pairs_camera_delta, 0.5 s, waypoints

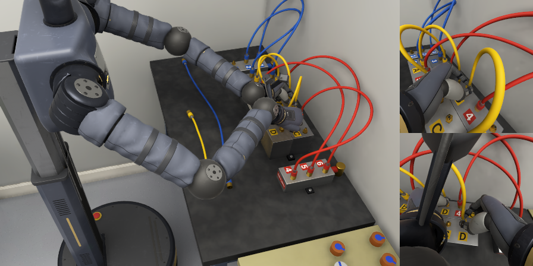R 285 -43 1285, -3 21 98, 100 -3 3, 0, tips 18 36 124, 18 56 126, 7 45 63, -10 43 56, -22 42 51. L 330 -110 1353, 72 51 47, -10 75 -65, 0, tips 18 -38 124, 16 -59 126, 7 -45 63, -10 -43 56, -22 -42 51. Base. Camera 1888, 0 -69 -72

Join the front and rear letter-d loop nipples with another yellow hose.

R: position x=+2 y=+22 z=+19 rotation rx=-0.8 ry=-0.4 rz=+0.6 grip=-1 thumb thumb_x=-1 thumb_y=+15 thumb_z=-5 index index_x=+1 index_y=-16 index_z=-6 middle middle_x=+0 middle_y=+0 middle_z=+0 ring ring_x=+0 ring_y=+0 ring_z=+0 little little_x=+1 little_y=+0 little_z=+1 | L: position x=+2 y=+20 z=+20 rotation rx=-0.3 ry=-0.7 rz=+0.7 thumb thumb_x=-1 thumb_y=-14 thumb_z=-5 index index_x=+3 index_y=+16 index_z=-6 middle middle_x=+0 middle_y=+1 middle_z=+0 ring ring_x=+0 ring_y=+0 ring_z=-1 little little_x=+0 little_y=+0 little_z=+0 | base forward=+0 left=+0 turn_left=+0.0
